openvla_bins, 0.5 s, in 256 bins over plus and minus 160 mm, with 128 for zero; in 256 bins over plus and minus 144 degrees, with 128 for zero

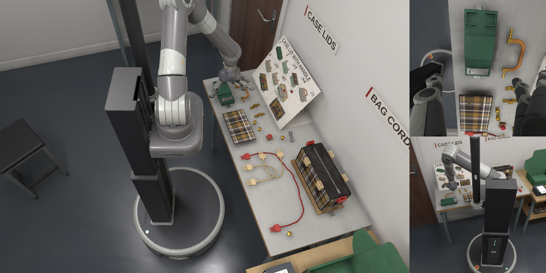R 126 -247 1647, 1 55 84, 96 -24 15, 152, tips 0 -91 177, 30 125 157, 0 90 179, -30 125 157. Base. Camera 2164, -1 -54 -84

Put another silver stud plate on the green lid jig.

111 126 103 128 128 129 222 128 139 128 128 128 128 128 116 128 128 128 128 128 128 128
